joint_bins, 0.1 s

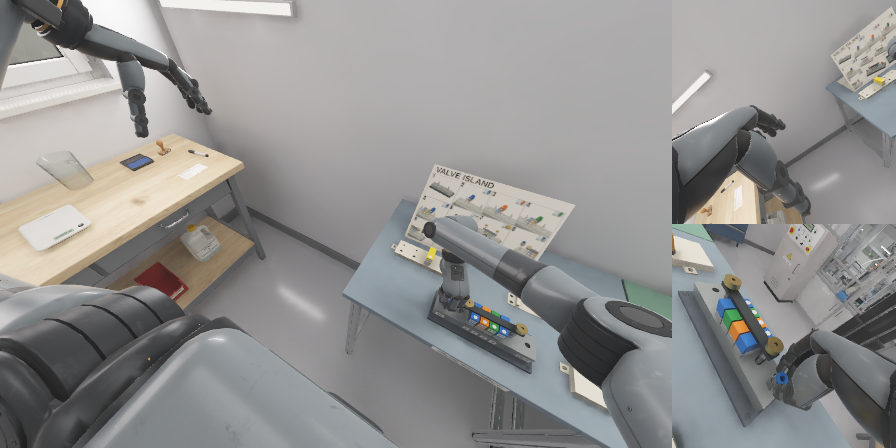R joints 70 17 -86 52 96 -101 -157, 543 -99 76, 1 0 -100, -90 -44 -1, 14, tips 16 32 123, 25 64 124, 6 62 123, -13 41 65. L joints -40 75 85 120 101 -98 11, 330 509 552, 0 0 -100, -100 0 0, 96, tips 17 13 122, 29 -106 123, 6 -107 125, -18 -107 121. Torso joints 816. Base. Camera 119 41 720, 58 35 -73, 51 -86 0

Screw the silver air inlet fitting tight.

124 135 137 127 140 136 157 0 129 132 127 128 126 128 128 126 127 128 128 127 128 128 128 128 128 128 128 255 128 128 128 128 128 128 128 128 128 128 128 128 128 128 128 128
